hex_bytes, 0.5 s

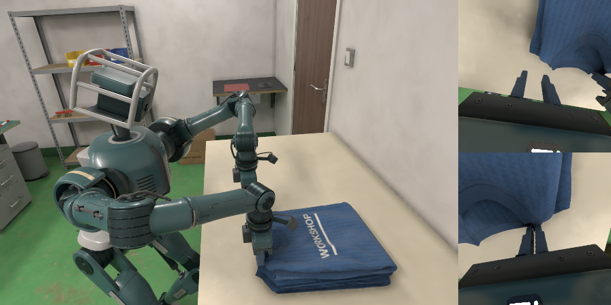R 52 613 567, 0 100 0, 5 0 -100, 5. L 34 543 753, 2 100 1, 4 1 -100, 30. Base. Camera 1467, -2 44 90, 100 6 0

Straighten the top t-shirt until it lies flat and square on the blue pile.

7FC7D47C0800800800FFF800800800800800800BA4800800800
